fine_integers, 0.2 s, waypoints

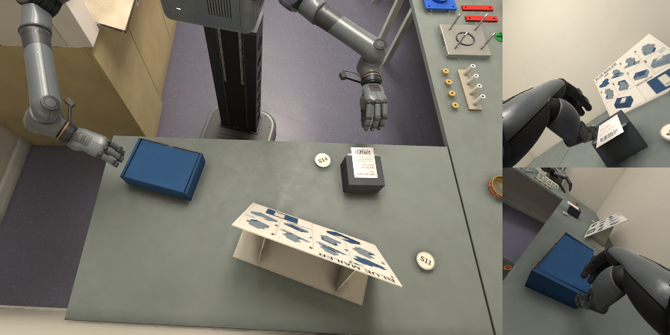R 506 -227 135, -4 18 -98, 12 98 17, 30, tips 17 24 123, 26 69 124, 6 70 125, -15 71 121. L 201 550 151, 72 16 -67, -65 -16 -74, 31, tips 17 -23 123, 26 -70 125, 6 -70 125, -15 -70 121. Base. Camera 826 331 1020, -40 -12 -91, -26 97 -1
50603,-22747,13499,-1769,-30735,-2763,2962,1717,2352,12334,2557,6944,12443,560,6984,12463,-1469,7058,12126,20079,55022,15063,-18919,14920,-6732,3055,1700,-2309,12329,2561,-6991,12463,560,-7037,12451,-1467,-7028,12097,0,0,0

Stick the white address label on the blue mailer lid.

50567,-22675,13454,-1771,-30730,-2762,2990,1722,2323,12339,2559,7029,12488,560,6980,12466,-1524,7070,12132,20173,55073,13117,-18094,14291,-7456,3066,1704,-2354,12299,2577,-6968,12487,560,-7026,12454,-1457,-7029,12099,5,1,11
